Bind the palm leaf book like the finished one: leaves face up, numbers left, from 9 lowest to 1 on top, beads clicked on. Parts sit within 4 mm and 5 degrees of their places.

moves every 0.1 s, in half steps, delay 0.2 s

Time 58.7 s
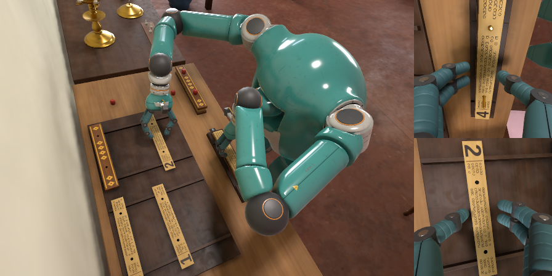C553 R478686391500591459408484465041t500470645i512529646m488529646e482637489 L538678371496600500591504542040t500529645i512472646m488472646e553632297

L434500417511498514500
L431500420508498515500e571492458
L430500422508498515500
L426502424508498515500
L425502428507498513500
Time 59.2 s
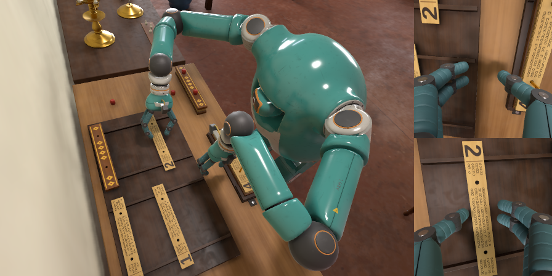C553 R478686391500591459408484465041t500470645i512529646m488529646e482637489 L523675352484598509589511544042t500530645i512471646m488471646e570631284

L421502431505500512500
L416500435505500512500
L416502437506498510500
L415502441506498510500
L412502444504500509500
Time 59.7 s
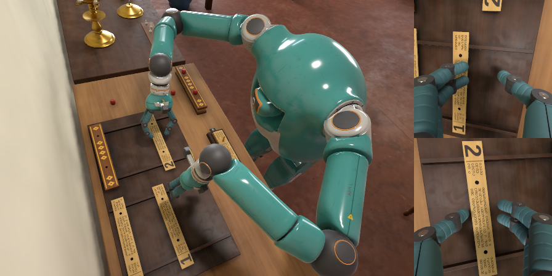C553 R478686391500591459408484465041t500470645i512529646m488529646e482637489 L501675332472595515587518545042t500530645i512471646m488471646e577632281

L412502444503500511500
L413504442503498511500
L417512442504498509500
L424522446503498508500
L443528458502498505500
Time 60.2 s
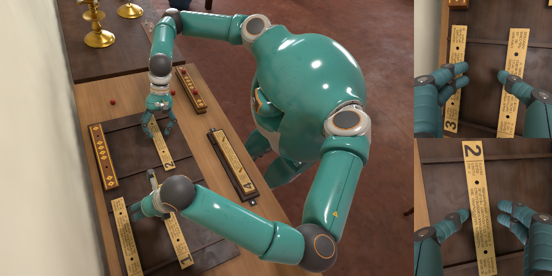C553 R478686391500591459408484465041t500470645i512529646m488529646e482637489 L477676315465591520585523547042t500530645i512471646m488471646e569635285

L463526472502500505500
L482516486
hold
hold
L500500500
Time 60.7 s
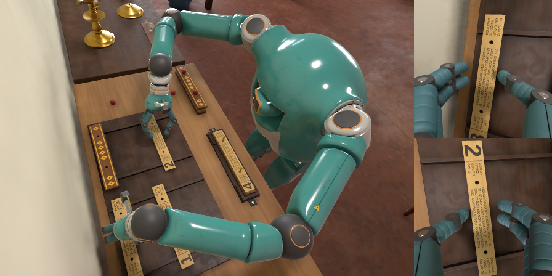C553 R478686391500591459408484465041t500470645i512529646m488529646e482637489 L463681305460589522584525548042t500530645i512471646m488471646e561638291

L500500500498500499500
L498500499495500493500
L497502501491502487500
L496506503489502478500
L497508501484502474500
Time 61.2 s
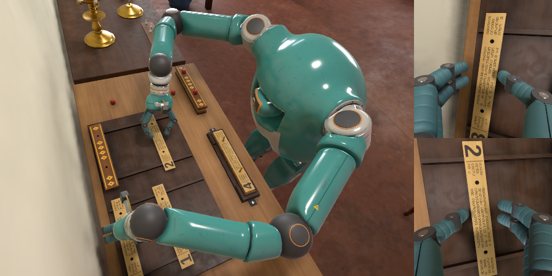C553 R478686391500591459408484465041t500470645i512529646m488529646e482637489 L463681305462590521584525548042t500530645i512471646m488471646e560637292

L496506503481504472500
L497506501481504470500
L497506501481504470500
L496510503483502476500
L499520502488502485500
